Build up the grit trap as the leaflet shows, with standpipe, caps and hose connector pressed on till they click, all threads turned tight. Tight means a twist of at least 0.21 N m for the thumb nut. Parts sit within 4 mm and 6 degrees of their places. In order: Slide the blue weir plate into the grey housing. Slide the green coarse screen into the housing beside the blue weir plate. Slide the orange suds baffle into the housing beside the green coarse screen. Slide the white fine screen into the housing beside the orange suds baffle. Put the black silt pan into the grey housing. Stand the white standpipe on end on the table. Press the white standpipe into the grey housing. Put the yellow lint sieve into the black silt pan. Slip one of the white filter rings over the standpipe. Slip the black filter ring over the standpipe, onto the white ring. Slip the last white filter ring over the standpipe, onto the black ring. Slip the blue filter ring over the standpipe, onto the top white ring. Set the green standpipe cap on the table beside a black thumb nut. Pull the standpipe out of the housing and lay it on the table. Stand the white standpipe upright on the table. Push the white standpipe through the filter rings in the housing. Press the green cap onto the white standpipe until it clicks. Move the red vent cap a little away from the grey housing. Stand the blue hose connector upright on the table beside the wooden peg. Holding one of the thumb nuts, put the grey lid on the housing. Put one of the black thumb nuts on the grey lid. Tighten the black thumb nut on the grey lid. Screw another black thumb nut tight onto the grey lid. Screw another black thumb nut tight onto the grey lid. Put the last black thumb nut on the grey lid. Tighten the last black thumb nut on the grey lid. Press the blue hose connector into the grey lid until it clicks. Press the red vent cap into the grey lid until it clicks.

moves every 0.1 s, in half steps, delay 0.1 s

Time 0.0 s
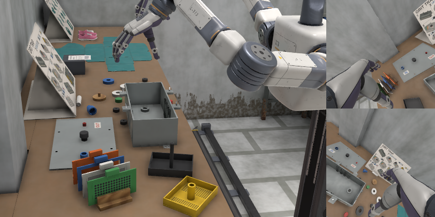C524 R490593686500600500402500482096t515488623i521606624m504606625r487607622l472604602e584558733 L482595559500600500598500518096t515512623i521394624m504394625r487393622l472396602e556584508

hold
B500496500
B500486500
B500472500
B499459501
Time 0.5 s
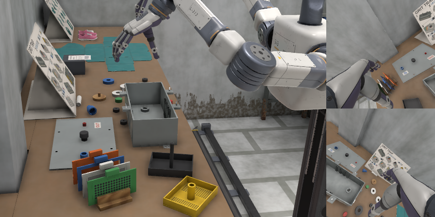C524 R489592690500600501402500482096t515488623i521606624m504606625r487607622l472604602e583558739 L481595564500600500598500518096t515512623i521394624m504394625r487393622l472396602e555585514

B499448501
B499442501
B499440501
B500441501
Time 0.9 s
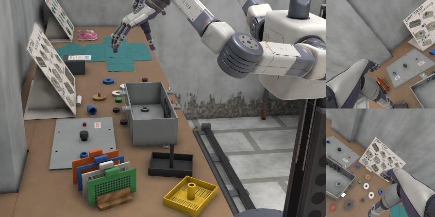C524 R485593716500600500402500482096t515488623i521606624m504606625r487607622l472604602e578558763 L477595589500600500598500518096t515512623i521394624m504394625r487393622l472396602e551585538

B499448500
B499455500
B500465500
B499479501
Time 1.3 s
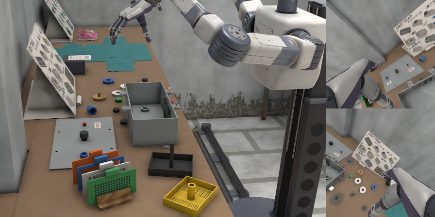C524 R482593734500600500402500482096t515488623i521606624m504606625r487607622l472604602e575558780 L474595608500600499598500518096t515512623i521394624m504394625r487393622l472396602e549584555

hold
hold
hold
hold
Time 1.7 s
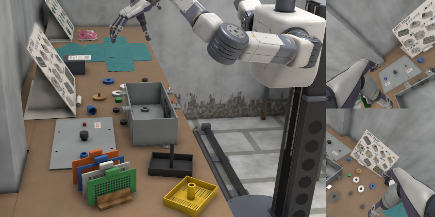C524 R481593736500600500402500481096t515488623i521606624m504606625r487607622l472604602e574558785 L474595609500600500598500519096t515512623i521394624m504394625r487393622l472396602e548584560

hold
hold
hold
hold
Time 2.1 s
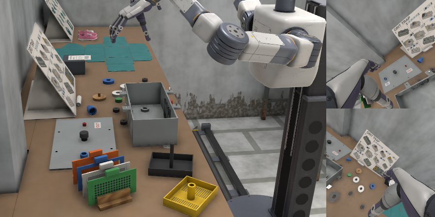C524 R481593737500600500402500481096t515488623i521606624m504606625r487607622l472604602e574558785 L474595611500600500598500518096t515512623i521394624m504394625r487393622l472396602e548584560

hold
hold
hold
Lm500502500
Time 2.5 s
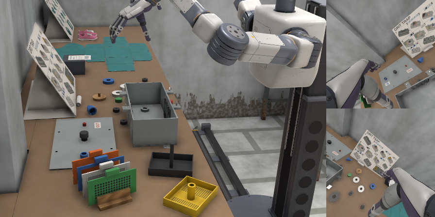C524 R481593737500600500402500481096t515488623i521606624m504606625r487607622l472604602e574558785 L474595610500600500598500518096t515512623i521394624m504394625r487393622l472396602e548584560

Li498500500m500519499r500511501l500502501
Li496500500m500544485r500542494l502524507
Li495500500m501555462r502563467l506554496
Lm502541456r503551448l507561468
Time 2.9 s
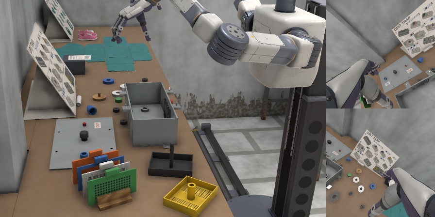C524 R481593737500600500402500481096t515488623i521606624m504606625r487607622l472604602e574558785 L474595610500600500598500518081t515512623i517394624m504439609r488437613l474423609e548584560

Li498500500m502518469l505539455
Lm501504487l501511465
Lm500501494l500499484
Lt500499500i500501500m500500496r500499495l500499494
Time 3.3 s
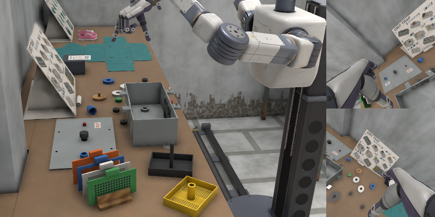C524 R481593737500600500402500481096t515488623i521606624m504606625r487607622l472604602e574558785 L474595610500600500598500518072t515512623i515395624m506456578r490461571l478462564e548584560

R504504505 L499496493t500488501i500511501m500500497
R513512512 L497492481500498500500t500486501i500512501
R527532525 L492506460500494500500t500485501i500515501
R540552537 L488534437500492500500t500487500i500514500
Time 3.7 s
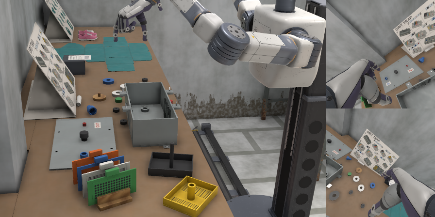C524 R483595739500600500402500482096t515488623i521606624m504606625r487607622l472604602e575560786 L473594607500600500598500520054t515500624i516406625m506456575r490460566l478461560e548584559

R542562540 L487552430500492500500t500493501i500507501m500500499l500500499
R538558535 L488552434500492500500t501476498i501523498m500500497r500500497l501500498
R533554532 L487546440500492500500t500492500i500508500m500500499r500500499l500500499
R528546526e466678516 L491540447500494500500t501474494i502526494m500500498r500500498l500499498
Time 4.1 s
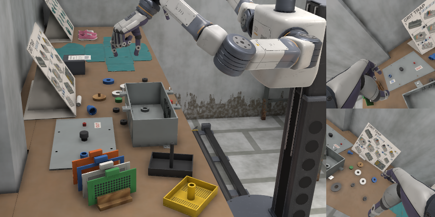C524 R492607747500600500402499482096t515488623i521606624m504606625r487607622l472604602e581580796 L471604593500600500597500526025t516482624i516426625m506456573r490460565l479461559e552590552

R524538519e454674492 L492534457500494500500t499508500i499491500m500500502r500500501l500500501
R521536521 L490528464
R524536522 L493528461500496500500
R527538525 L495532454500494500500
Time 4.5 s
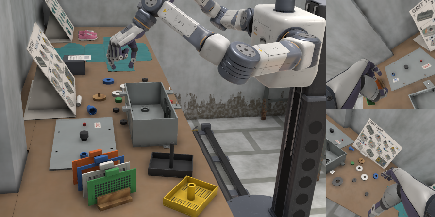C524 R496616751499600499402499481096t515488623i521606624m504606625r487607622l472604602e574615795 L469612584500600500596500529029t515484624i515422625m506456574r490460565l479461559e555595548

R537552534 L490546440498492501500e519518479
R544568542e542598475 L486558422500490500500e523522475
R545568543e558580479 L485562418500490500500e523526478
R540556537e560550487 L485562418500490500500e520526480
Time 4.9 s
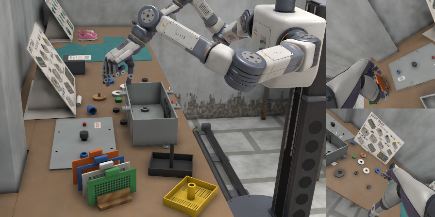C524 R505629759499600499402499481096t515488623i521606624m504606625r487607622l472604602e581639789 L466624568501600500593499536034t515487624i515420625m506456574r490460566l479461560e560600542

R529542528e550528494 L486562417498490501500
R517526517e531516497 L486562417498490501500
R507512508 L485564415500488500500
L483562417500490500500
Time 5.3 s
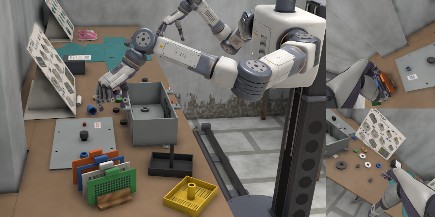C524 R510635764500600500402500481096t515488623i521606624m504606625r487607622l472604602e589644788 L463637550501600500590500543034t515487624i515420625m506456574r490460566l479461560e564606540

L483562417498490501500
L485560421498490501500
L486558425500490500500
L488552437500492500500
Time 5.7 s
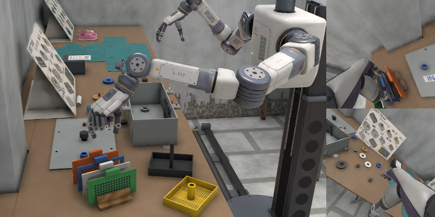C524 R510635763500600500402500481096t515488623i521606624m504606625r487607622l472604602e588644788 L459650533501600500587499549034t515487624i515420625m506456574r490460566l479461560e563610541

R500500500 L492542460498494501500
L496530483
L499514496
hold
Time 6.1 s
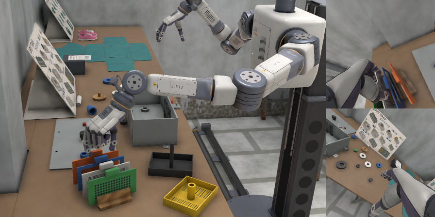C524 R510635763500600500402500481096t515488623i521606624m504606625r487607622l472604602e588644788 L458657527501600500586500552034t515487624i515420625m506456574r490460566l479461560e562613542

hold
L500500500
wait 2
L500512503t500496500i500504500
L500522503t500494500i500505500
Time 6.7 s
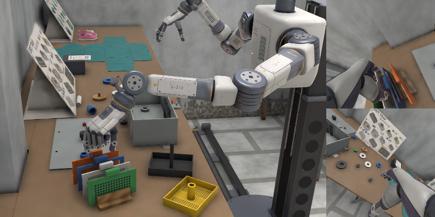C524 R510635763500600500402500481096t515488623i521606624m504606625r487607622l472604602e588644788 L458657527500600499586500552034t515487624i515420625m506456574r490460566l479461560e562613542

L500528503
L500524500t500496500i500504500
L500514500t500497500i500504500
Lt500497500i500504500
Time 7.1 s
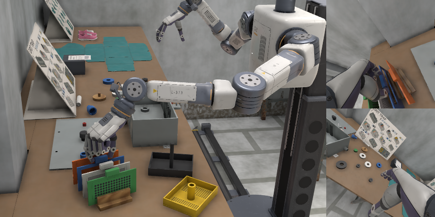C524 R510635763500600500402500481096t515488623i521606624m504606625r487607622l472604602e588644788 L458662527500600500586500552025t515481624i515426625m506456574r490460566l479461560e562616542

Lt500497500i500504500
Lt500501500i500499500
Lt501491499i501508499m500500499r500500499l500500499
Lt502481496i502518496m500500497r500500497l501500497
Lt502475493i503525493
Lm500500497r500500497l501499497
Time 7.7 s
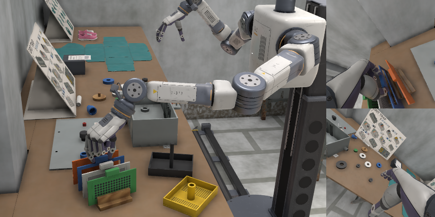C524 R510635763500600500402500481096t515488623i521606624m504606625r487607622l472604602e588644788 L458662527500600500586500552021t515478624i515429625m506456572r490460564l479461558e562616542

Lt502475493i503525493m500500497r500500497l501500497
Li503525492m500500497
L500498500m500500497r500500497l500500498
L500480500e500486497
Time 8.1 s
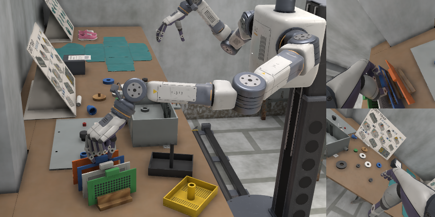C524 R510635763500600500402500481096t515488623i521606624m504606625r487607622l472604602e588644788 L458662527500600499586500552020t515478624i515429625m506456568r491460560l479461554e562616542

L500460500m500500497r500499497l500499498e499476496
L500436500
L501422502m500500497l500499498
L500412503m500500497r499499499
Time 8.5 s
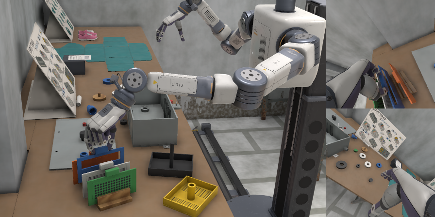C524 R510635763500600500402500481096t515488623i521606624m504606625r487607622l472604602e589644788 L458650527500600499586500552020t515478624i514429625m506456565r491459557l479460552e562610541

L502414509
L510422533500502500500m500499499r499499499l500499499
L520438560500504500500
L528464581500504500500e518488484
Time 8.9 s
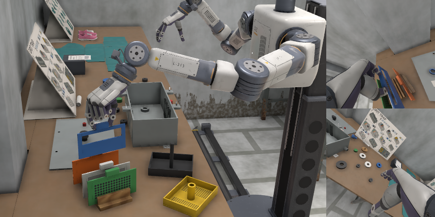C524 R510635763500600500402500481096t515488623i521606624m504606625r487607622l472604602e589644788 L460634534500600499586501550021t515478624i514429625m506456563r490458556l478459551e563604540

L533488593502504499500t501475493r500499499e515498487
L534498600502506499500e511500491
L533502603
L533500603500504500500
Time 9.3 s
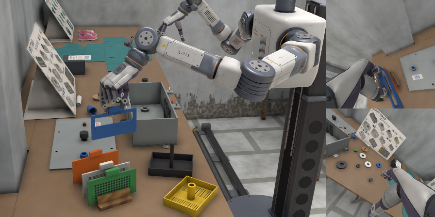C524 R510635763500600500402500481096t515488623i521606624m504606625r487607622l472604602e589644788 L467632552500600499588501548021t514478624i514429625m506455563r490457556l478458551e565604538

L535502602502506499500
L535500602502506499500
L535502602502504499500
L533502603500506497500e479496518
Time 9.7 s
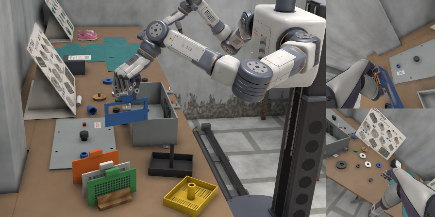C524 R510635763500600500402500481096t515488623i521606624m504606625r487607622l472604602e589644788 L475632577499600499590501545021t514478624i514429625m506455563r490457556l478458551e563605540

L533502603500506497500
L534502600500504500500
L534506600500504500500
L534508600502506499500
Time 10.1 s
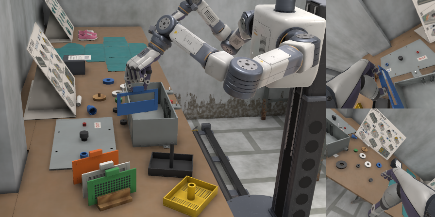C524 R510635764500600500402500481096t515488623i521606624m504606625r487607622l472604602e589644788 L482633596499600499591501542021t514478624i514429625m506455563r490457556l478458551e558605544

L534510600502506499500
L533512596e464498544
L528512587499504498500e465496546
L521512564499504498500
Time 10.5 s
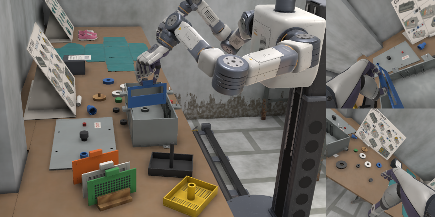C524 R510635763500600500402500481096t515488623i521606624m504606625r487607622l472604602e588644788 L490635619500600499592500538021t514478624i514429625m506455563r490457556l478458551e549606556

L513512539
L506508516
hold
hold
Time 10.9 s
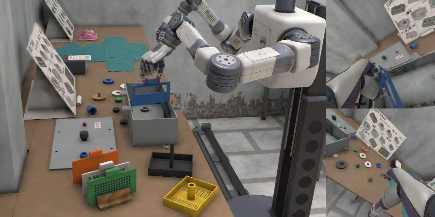C524 R510635763500600500402500481096t515488623i521606624m504606625r487607622l472604602e588644788 L491637625500600499593500537021t514478624i514429625m506455563r490457556l478458551e547606559

L500500500
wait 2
L500502500503500500500
L500504500504498502500
L500504500504498502500
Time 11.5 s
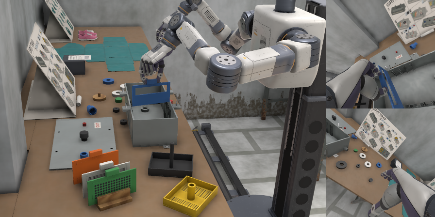C524 R510635764500600500402500481096t515488623i521606624m504606625r487607622l472604602e588644788 L491637625500600500593500537021t514478624i514429625m506455563r490457556l478458551e547607559

L500506500
L500508500500502500500
L500510500500506500500
L500508500500512500500
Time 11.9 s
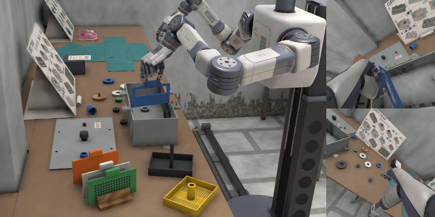C524 R510635764500600500402500481096t515488623i521606624m504606625r487607622l472604602e588644788 L491639625499600501593500537021t514478624i514429625m506455563r490457556l478458551e548608558

L500508500500518500500
L500506500500522500500
L500506500500522500500
L500506500500518500500
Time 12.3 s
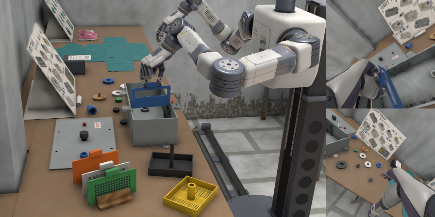C524 R510635763500600500402500481096t515488623i521606624m504606625r487607622l472604602e588644788 L491640625500600501597500526021t514478624i514429625m506455563r490457556l478458551e549609556

L500506500500512500500
L500504500500506500500
L500504500
L500506500
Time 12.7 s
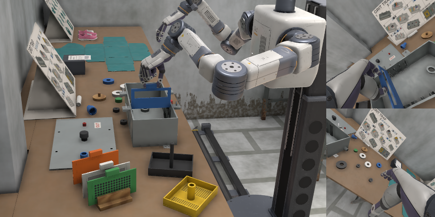C524 R510635763500600500402500481096t515488623i521606624m504606625r487607622l472604602e588644788 L491642625500600501599500516021t514478624i514429625m506455563r490457556l478458551e551610554

L500508500
L500508500
L500508500
L500510500
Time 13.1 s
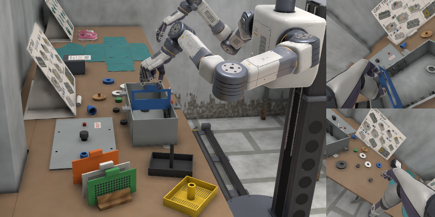C524 R510635763500600500402500481096t515488623i521606624m504606625r487607622l472604602e588644788 L491643625500600501599500517021t514478624i514429625m506455563r490457556l478458551e551611554

L500510500
L500510500
L500510500
L500508500
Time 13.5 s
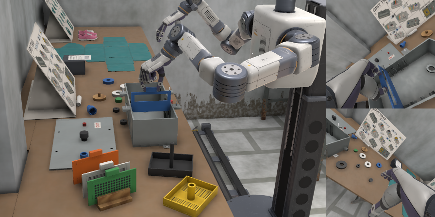C524 R510635763500600500402500481096t515488623i521606624m504606625r487607622l472604602e588644788 L491645625500600501599500517021t514478624i514429625m506455563r490457556l478458551e551613554

hold
hold
hold
L500516500
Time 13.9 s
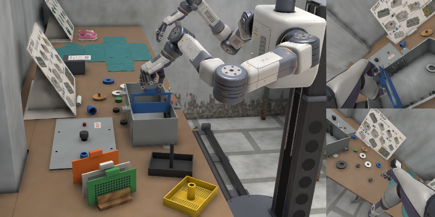C524 R510635763500600500402500481096t515488623i521606624m504606625r487607622l472604602e588644788 L491646625500600501599500517021t514478624i514429625m506455563r490457556l478458551e551613554

L500534500
L502548499
L500552500e507520496
L500554500
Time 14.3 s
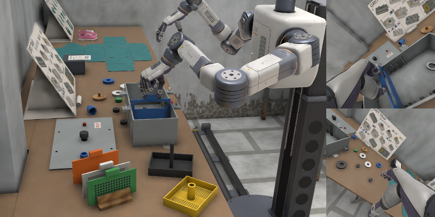C524 R510635763500600500402500481096t515488623i521606624m504606625r487607622l472604602e588644788 L491655625500600501599500516021t514478624i514429625m506455563r490457556l478458551e552617553

L499548498
L502538499
L500522500
L500510500
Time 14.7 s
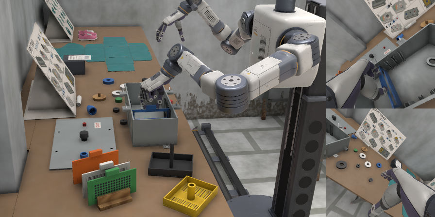C524 R510635763500600500402500481096t515488623i521606624m504606625r487607622l472604602e589644788 L491663625500600501599500517021t514478624i514429625m506455563r490457556l478458551e554621553

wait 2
Lt501481495i503519495
Lt500493499i501507499
Lt500501500i500499500
Lt500503500i500497500
Lt500505500i500495500
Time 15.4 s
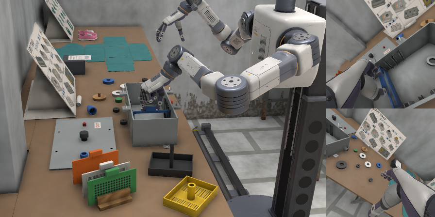C524 R510635763500600500402500481096t515488623i521606624m504606625r487607622l472604602e589644788 L491664625500600501599500517023t514480624i514427625m506455563r490457556l478458551e554621553

Lt500507500i500493500m500501505r500500503l500501504
Lt501505500i501496500m500500506r500501504l500501503
Lt501502500m500500506r500502507l501502506
Lm500500506r500501504l500500503
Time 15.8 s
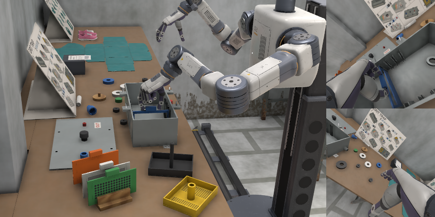C524 R510635763500600500402500481096t515488623i521606624m504606625r487607622l472604602e589644788 L491664625500600501599500517032t514486624i515421625m506456568r490458559l478459554e554621553

Lm500501505r500500504l500500503
Lr500500502l500500502
Lr500500502
Lm500500501r500500502
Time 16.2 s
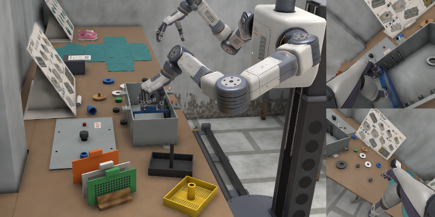C524 R510635763500600500402500481096t515488623i521606624m504606625r487607622l472604602e589644788 L491664625500600501599500517031t515486624i515421625m506457574r490459565l478460558e554621553

Lr500500502l500500501
Lr500501501
Lr500501501
hold
Ll501501501
hold
L500496500t500502500i499498500
L500478497
L498460489i500498500
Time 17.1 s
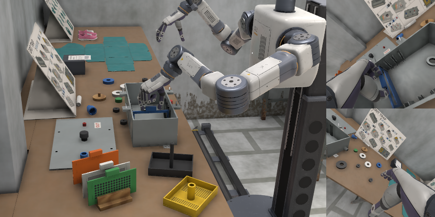C524 R510635763500600500402500481096t515488623i521606624m504606625r487607622l472604602e589644788 L491664625500600501599500517032t515486624i515421625m506457574r490460566l479461560e554621553

L492458457500496500500
L484466424500492500500e529476460
L480482404500492500500e541478449
L479494396500490500500
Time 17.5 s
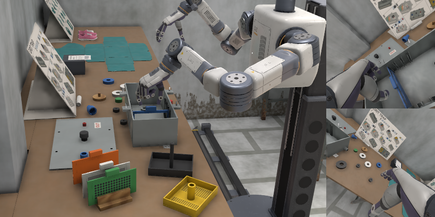C524 R510635764500600500402500481096t515488623i521606624m504606625r487607622l472604602e589644788 L489655613500600501598500520034t515487624i515419625m506457574r490460566l479461560e559616546

L478498392500490500500
L479498396500490500500
L479498396500490500500
L481500395500490500500e539488469
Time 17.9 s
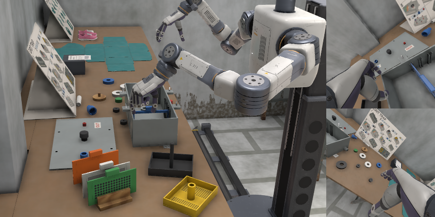C524 R510635763500600500402500481096t515488623i521606624m504606625r487607622l472604602e588644788 L484655591500600501596500527034t515487624i515419625m506457574r490460566l479461560e568615537

L480502394500490500500
L478500395498490501500
L480500394498490501500
L481498395498490501500
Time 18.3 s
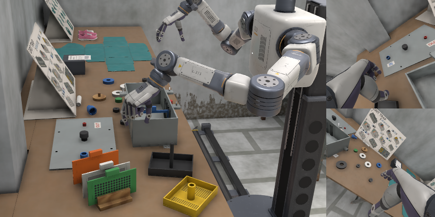C524 R510635763500600500402500481096t515488623i521606624m504606625r487607622l472604602e588644788 L480655571500600501594500533034t515487624i515419625m506457574r490460566l479461560e574613533

L480498394500490500500
L481500395500490500500e513488491
L479500396498490501500
L480498394498490501500
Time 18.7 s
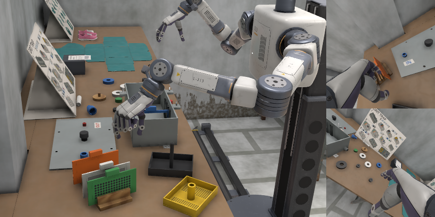C524 R510635763500600500402500481096t515488623i521606624m504606625r487607622l472604602e589644788 L476655548500600501592499540034t515487624i515419625m506457574r490460566l479461560e578612531

L480500394500490500500
L479500396498490501500
L479498402498490501500
L481500411498490501500
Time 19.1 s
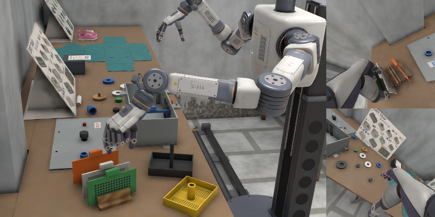C524 R510635763500600500402500481096t515488623i521606624m504606625r487607622l472604602e589644788 L471654522500600501588500547034t515487624i515419625m506457574r490460566l479461560e575611532

L486508435
L493516464497496500500
L498514486
hold
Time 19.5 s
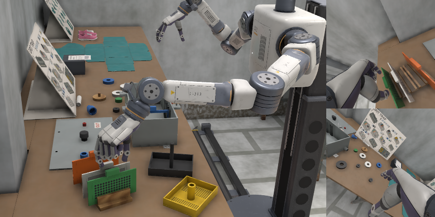C524 R510635763500600500402500481096t515488623i521606624m504606625r487607622l472604602e589644788 L469656510500600501586500551034t515487624i515419625m506457574r490460566l479461560e572612534

hold
L500500500
hold
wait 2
L498512501t500494500i500505500
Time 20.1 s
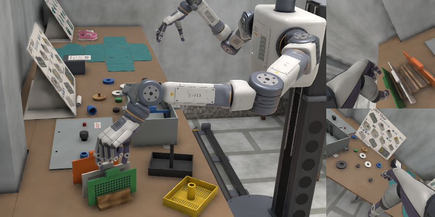C524 R510635763500600500402500481096t515488623i521606624m504606625r487607622l472604602e589644788 L469657510500600500586500551034t515487624i515419625m506457574r490460566l479461560e572612534

L497524500
L497528500i500505500
L499524498t500496500i500504500
L500516500t500496500i500504500
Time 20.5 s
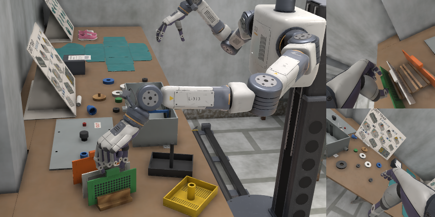C524 R510635763500600500402500481096t515488623i521606624m504606625r487607622l472604602e589644788 L468661510500600500586500551026t515482624i515424625m506457574r490460566l479461560e571614535

Li500504500
Lt500499500i500504500
Lt500496499
Lt501486497i501513497m500500497r500500497l500499498
Lt502476494i503522494l501500497
Lt502475493i503524493m500500497r500500497l501500497
